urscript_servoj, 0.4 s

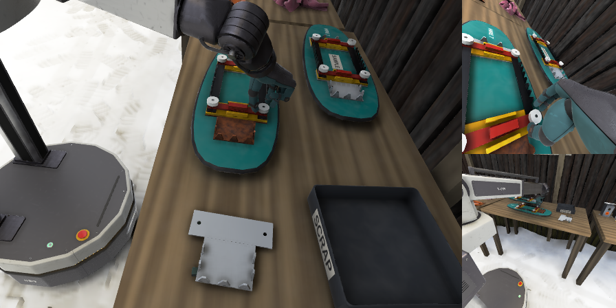R joints 17 84 194 34 -67 -67, 763 -106 924, -1 0 -100, 74 67 0, 32, tips 15 24 122, 24 71 123, 6 71 123, -8 30 75, -18 31 65. Torso joints 693. Base. Camera 684 -661 1338, 3 68 -73, 99 7 10
servoj([0.2910, 1.4679, 0.194, 0.5915, -1.1724, -1.1755])
rq_move(166)
set_thumb([0.015, 0.024, 0.122])
set_index([0.024, 0.071, 0.123])
set_middle([0.006, 0.071, 0.123])
set_ring([-0.008, 0.030, 0.075])
set_little([-0.018, 0.031, 0.065])
set_torso([0.693])
set_base([0.000, 0.000, 0.0000])

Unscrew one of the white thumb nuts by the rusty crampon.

servoj([0.1702, 1.4566, 0.135, 0.0115, -0.8102, -0.0214])
set_index([0.024, 0.072, 0.123])
set_middle([0.007, 0.071, 0.123])
set_ring([-0.009, 0.031, 0.078])
set_little([-0.017, 0.033, 0.070])
set_base([0.000, 0.000, -0.0005])
